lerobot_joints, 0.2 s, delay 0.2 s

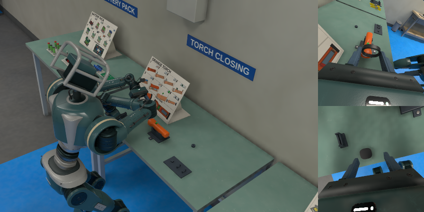R joints 89 -12 -102 100 -115 90 -63, 340 131 68, 41 -2 -91, -5 -100 0, 72. L joints 49 37 -43 86 -67 72 -58, 504 77 150, -4 -91 -42, -100 1 8, 52. Torso joints 351. Base. Camera -531 -1260 1339, 53 62 -58, 78 -62 5
{"right_j1.pos": 88.7, "right_j2.pos": -12.2, "right_j3.pos": -101.6, "right_j4.pos": 99.9, "right_j5.pos": -115.1, "right_j6.pos": 90.2, "right_j7.pos": -62.5, "right_grip.pos": 65, "left_j1.pos": 49.5, "left_j2.pos": 36.8, "left_j3.pos": -42.9, "left_j4.pos": 86.3, "left_j5.pos": -67.1, "left_j6.pos": 71.7, "left_j7.pos": -57.8, "left_grip.pos": 47, "t1.pos": 351.0, "forward.pos": 0.0, "left.pos": 0.0, "turn_left.pos": 0.0}

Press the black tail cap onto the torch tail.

{"right_j1.pos": 87.1, "right_j2.pos": -16.0, "right_j3.pos": -103.2, "right_j4.pos": 93.7, "right_j5.pos": -116.0, "right_j6.pos": 88.1, "right_j7.pos": -64.5, "right_grip.pos": 65, "left_j1.pos": 49.4, "left_j2.pos": 36.8, "left_j3.pos": -42.8, "left_j4.pos": 86.3, "left_j5.pos": -67.0, "left_j6.pos": 71.7, "left_j7.pos": -57.8, "left_grip.pos": 35, "t1.pos": 351.0, "forward.pos": -0.1, "left.pos": -0.2, "turn_left.pos": 0.0}
